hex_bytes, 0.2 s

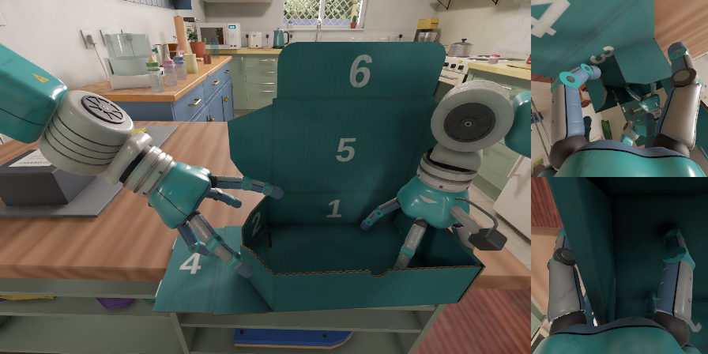R 233 297 272, 1 100 0, -73 0 68, 126, tips 0 -73 123, 73 0 123, 0 75 122, -73 0 123. L -34 242 253, 74 67 1, -17 17 97, 126, tips 0 79 119, 42 0 123, 0 -77 119, -73 0 123. Base. Head 0 31. Camera 1151, 0 52 85, 100 0 0

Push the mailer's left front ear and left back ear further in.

8217F58488627FE7FD0008008008008008008008008008008008008007F27ED8017FB80175C000800800800800800800800800800800800800800800800800800
